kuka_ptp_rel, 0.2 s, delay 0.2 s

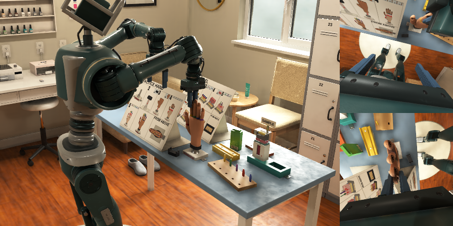R joints 111 2 -120 75 120 -70 139, 492 19 246, -2 0 -100, -98 -21 2, 16. L joints 112 30 -90 118 -68 91 -79, 336 65 356, 0 0 -100, 21 -98 0, 110. Torso joints 495. Base. Camera -262 -1443 806, 38 86 -35, 92 -40 1

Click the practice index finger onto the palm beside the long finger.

R: GRIP(0.0)
